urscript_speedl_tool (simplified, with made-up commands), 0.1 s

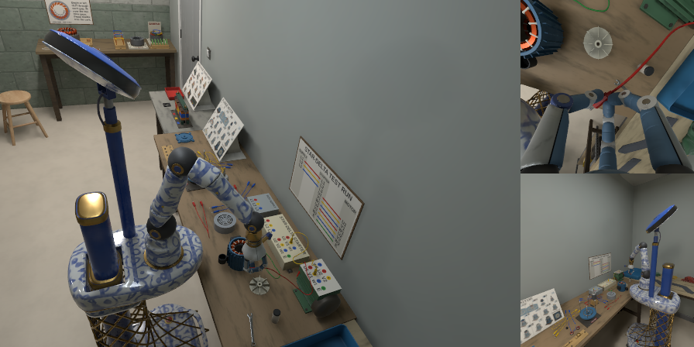R 102 1099 859, 10 99 -2, 32 -6 -95, 5, tips 0 -14 144, 6 6 141, -5 6 141. Base. Camera 1302, 7 59 80, 99 -11 0

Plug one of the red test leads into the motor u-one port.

speedl(in_tool([0.078, -0.027, -0.203, -0.24, 0.55, 0.29]), a=5)
rq_move(245)
set_thumb([0.000, 0.000, 0.000])
set_index([0.000, 0.000, 0.000])
set_middle([0.000, 0.000, 0.000])
set_base([0.000, 0.000, 0.00])
